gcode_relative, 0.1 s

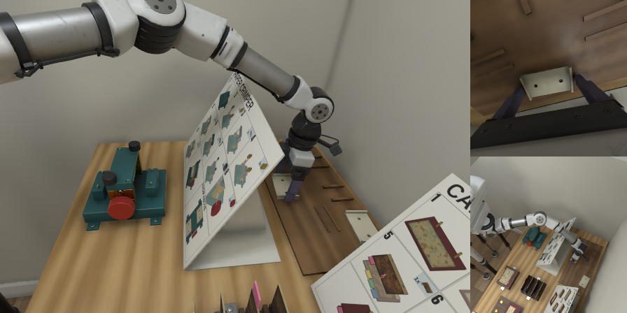R 863 46 26, -12 4 -99, -34 -94 0, 102. Base. Camera 490 -391 480, 37 74 -57, 91 -40 7

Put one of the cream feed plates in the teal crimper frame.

G91 G1 X0.0 Y0.0 Z0.0 A0.0 B0.0 C0.0 S78.2
